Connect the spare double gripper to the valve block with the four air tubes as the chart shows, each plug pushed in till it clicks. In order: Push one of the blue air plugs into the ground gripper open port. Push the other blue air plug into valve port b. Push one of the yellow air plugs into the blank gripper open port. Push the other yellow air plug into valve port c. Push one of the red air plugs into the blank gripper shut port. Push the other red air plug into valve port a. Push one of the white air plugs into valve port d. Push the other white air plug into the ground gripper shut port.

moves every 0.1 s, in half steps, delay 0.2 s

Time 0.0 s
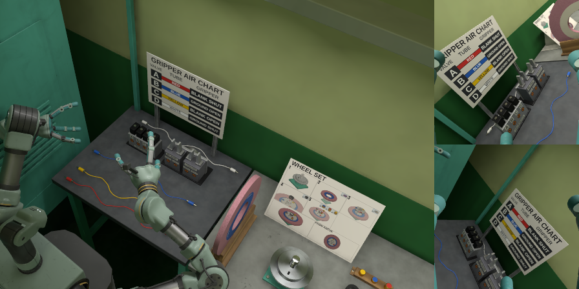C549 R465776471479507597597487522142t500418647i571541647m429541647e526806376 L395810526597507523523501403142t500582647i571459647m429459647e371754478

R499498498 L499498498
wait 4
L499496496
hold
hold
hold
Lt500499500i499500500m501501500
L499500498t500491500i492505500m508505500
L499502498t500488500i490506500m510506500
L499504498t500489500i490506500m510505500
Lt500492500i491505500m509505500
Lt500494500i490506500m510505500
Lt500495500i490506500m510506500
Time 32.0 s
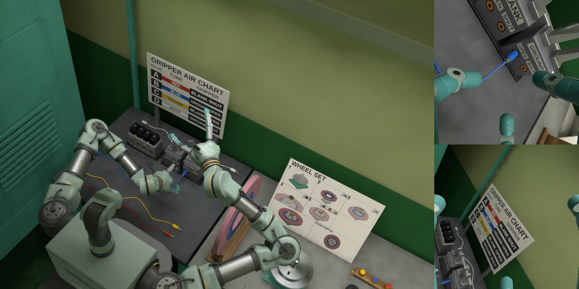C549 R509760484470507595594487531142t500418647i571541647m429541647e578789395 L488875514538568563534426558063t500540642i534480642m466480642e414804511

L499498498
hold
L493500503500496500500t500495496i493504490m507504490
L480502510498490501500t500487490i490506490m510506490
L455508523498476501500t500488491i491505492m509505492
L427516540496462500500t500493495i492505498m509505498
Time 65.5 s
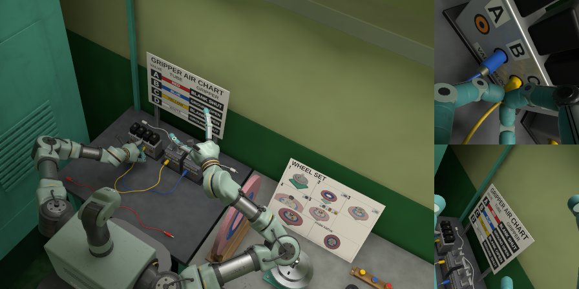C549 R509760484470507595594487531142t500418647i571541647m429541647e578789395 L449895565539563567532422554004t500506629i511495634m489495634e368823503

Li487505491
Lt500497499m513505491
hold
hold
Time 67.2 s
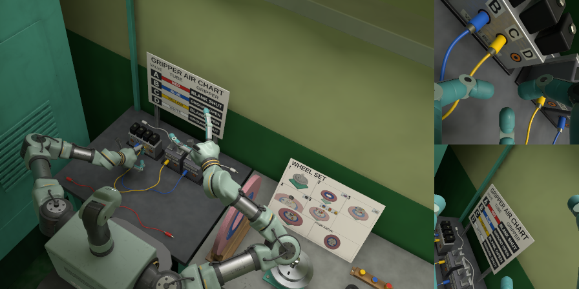C549 R509760484470507595594487531142t500418647i571541647m429541647e578789395 L452888544553565554549424544029t500522633i520488633m481489633e359817500

L552514353495570510500
L552512353496570512500
L552512353498570511500
L552512353496570512500
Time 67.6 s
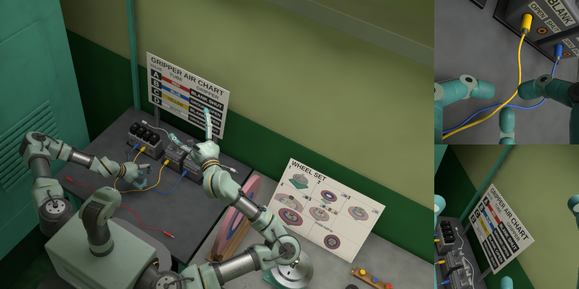C549 R509760484470507595594487531142t500418647i571541647m429541647e578789395 L461891520565570529566428523028t500522633i520489633m481489633e362814502

L552514353495570510500
L552514353495570510500
L552514353495570510500
L550512360498566511500
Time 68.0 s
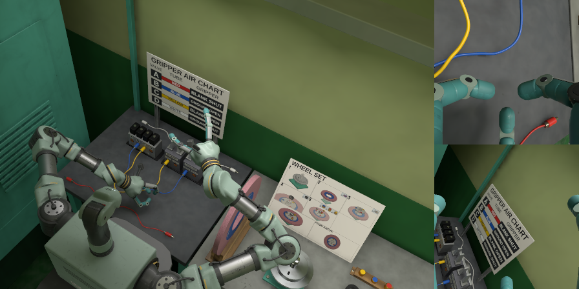C549 R509760484470507595594487531142t500418647i571541647m429541647e578789395 L470893496567574502574433496028t500522633i520489633m481489633e375810507

L546512372498560511500
L535510399499548509500
L525506429498534505500
L513502459
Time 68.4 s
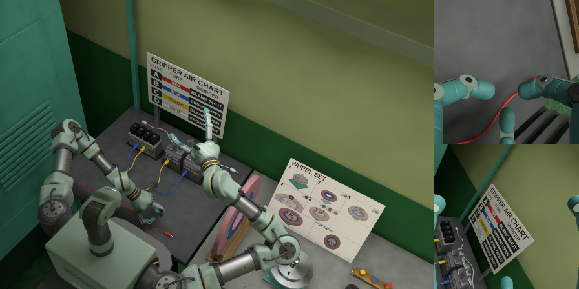C549 R509760484470507595594487530142t500418647i571541647m429541647e578789395 L478896474559578478572437470028t500522633i520489633m481489633e397804511

L504498482498508501500
hold
hold
L499498498
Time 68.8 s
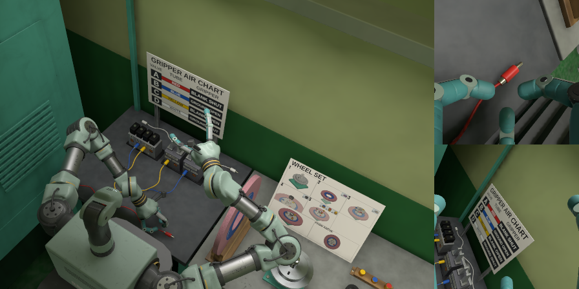C549 R509760484470507595594487531142t500418647i571541647m429541647e578789395 L480896467555578471569438463028t500522633i520489633m481489633e404803511

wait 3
L497500499
hold
hold
L506508493
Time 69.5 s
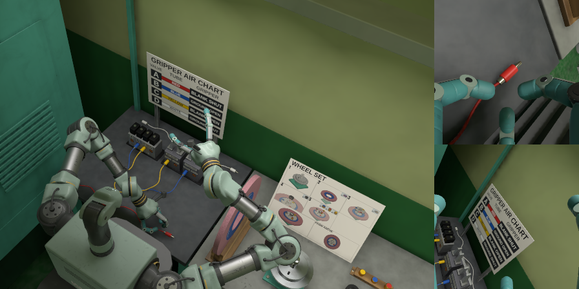C549 R509760484470507595594487531142t500418647i571541647m429541647e578789395 L480896467555578470569438463028t500522633i520489633m481489633e404803511

L514520491
L524534485501500502500
L530542483
L528538483
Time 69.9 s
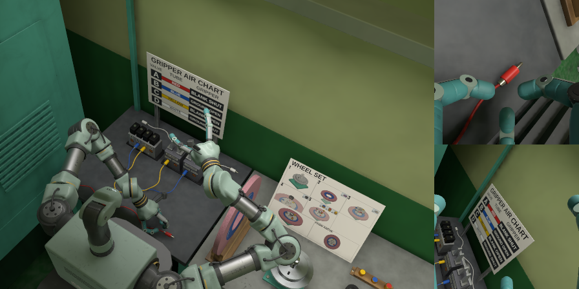C549 R509760484470507595594487531142t500418647i571541647m429541647e578789395 L482899466554578470569438463028t500522633i520489633m481489633e406806511

L522530485502498499500t500496500i496502500m504502500
L512518493i496503500m505502500
L504512494t500496500i496503500m505503500
L499508498t500496500i495503500m505503500
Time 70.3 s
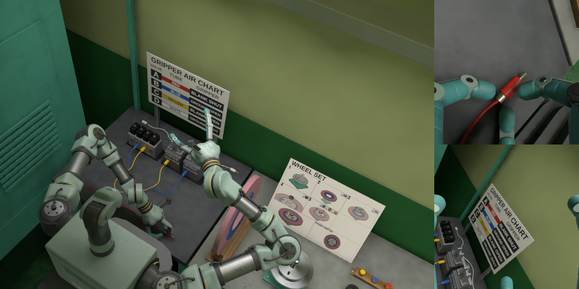C549 R509760484470507595594487531142t500418647i571541647m429541647e578789395 L486905464554579471570439463023t500519633i517490633m483491633e410812511

Lt500496500i495502500m505502500
Lt500496500i495501500m505501500
Lt500501500i495501500m505501500
Li499499500m502499500
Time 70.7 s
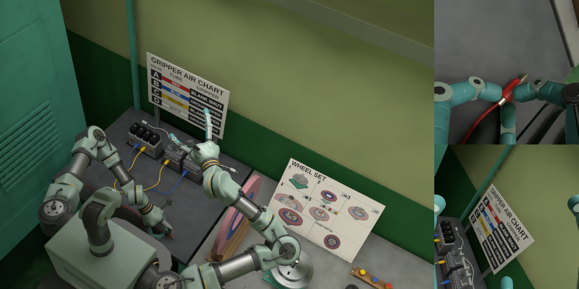C549 R509760484470507595594487531142t500418647i571541647m429541647e578789395 L486906464555579471569438463013t500516633i513494633m488495633e410813510

Lt500498498i496501497m504501497
Lt500496497i495501496m505501496
Lt500496498
Lm506501497
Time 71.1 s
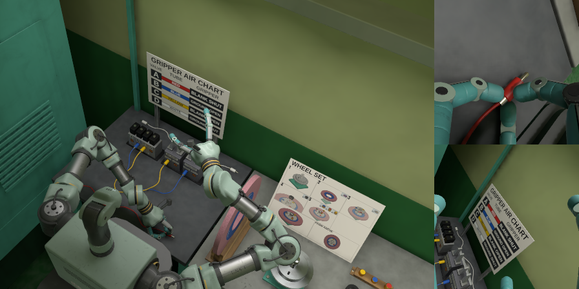C549 R509760484470507595594487531142t500418647i571541647m429541647e578789395 L486906464554579471570439463011t500516631i512495632m488496632e410813510

Li494502496m507502496
L499496498t500497499i493502495m508502495
L499480498
L497458510500494500500i492503495m509503494
L495434527501480497500
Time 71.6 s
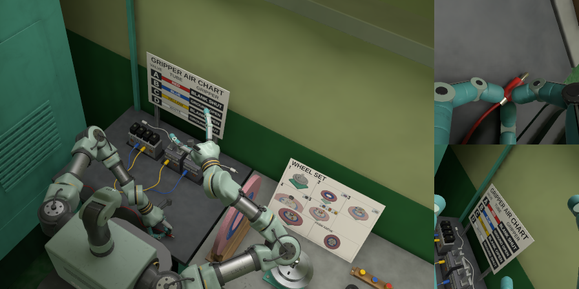C549 R509760484470507595594487531142t500418647i571541647m429541647e578789395 L486906464554579472570439463011t500515631i512495632m489495632e410813510

L491432550500464496500t500498500
L489448568501450491500
L488468581501444491500i491503494
L488484588503440490500t500499500
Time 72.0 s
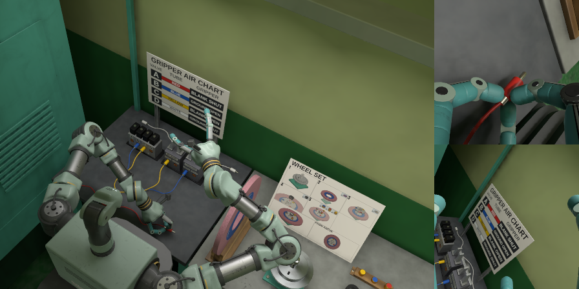C549 R509760484470507595594487531142t500418647i571541647m429541647e578789395 L486897469558578479573438471009t500513631i512495632m489496632e402809511

L489490591503438490500m509502494
L488492590503436490500
L488494590503436490500
L488492590505436490500
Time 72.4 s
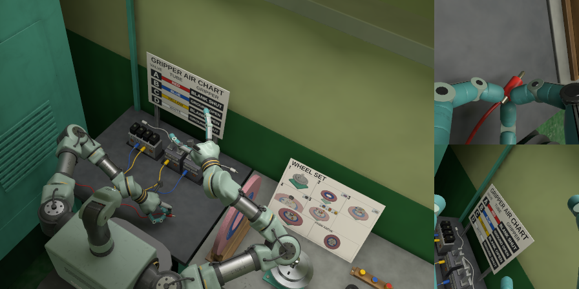C549 R509760484470507595594487531142t500418647i571541647m429541647e578789395 L484894484566575500575434495009t500513631i512495632m489496632e389817510

L488494590505436490500
L490492589505436490500
L490494589503438490500i491502494
L493494590503438490500
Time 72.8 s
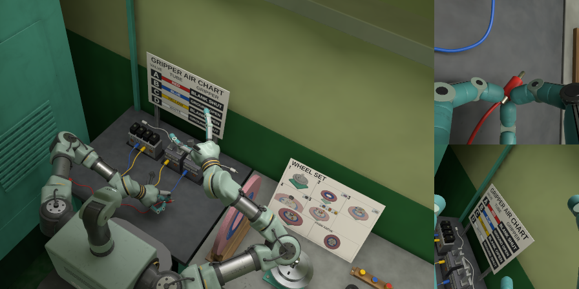C549 R509760484470507595594487531142t500418647i571541647m429541647e578789395 L483893499565572525569430520009t500513631i512495632m489496632e384824507

L493494590503438490500
L494492588503436490500
L497498589503438490500
L503504593504444492500t500500501
